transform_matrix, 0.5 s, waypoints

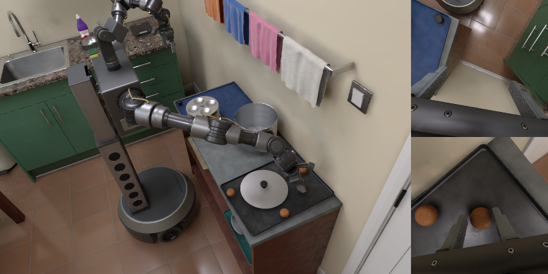R 641 -723 35, 38 -18 -91, -41 -91 0, 46. L 413 371 308, 0 0 -100, -16 99 0, 110. Base. Camera 46 -1363 1184, 20 69 -69, 91 -39 -12
right matrix: 0.826 -0.414 0.382 0.641 -0.375 -0.910 -0.177 -0.723 0.421 0.003 -0.907 0.035; gripper: 0.046
left matrix: -0.987 -0.163 -0.003 0.413 -0.163 0.987 -0.003 0.371 0.003 -0.003 -1.000 0.308; gripper: 0.110
base: 0.000 0.000 0.000

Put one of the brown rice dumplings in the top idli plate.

right matrix: 0.826 -0.414 0.383 0.640 -0.374 -0.910 -0.178 -0.723 0.423 0.004 -0.906 0.026
left matrix: -0.988 -0.155 0.000 0.413 -0.155 0.988 0.004 0.371 -0.001 0.004 -1.000 0.308
base: 0.000 0.000 -0.001
